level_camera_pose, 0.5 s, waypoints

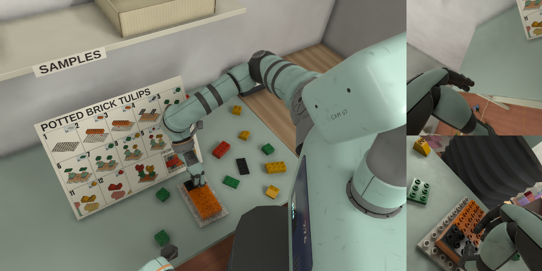R 9 820 540, 0 100 0, 48 0 -88, 11, tips 14 22 90, 14 56 91, 6 36 62. L -138 643 154, 0 100 0, 99 0 -16, 81, tips 13 10 103, 18 -89 104, 3 -90 105. Base. Camera 1630, 3 75 66, 100 -4 0
R502705385500600500548500412011t500500500i500500500m500500500 L466661288500600500599500484081t500500500i500500500m500500500 B500500500

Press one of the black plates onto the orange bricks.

R502708385500600500548500412008t501503499i500498500
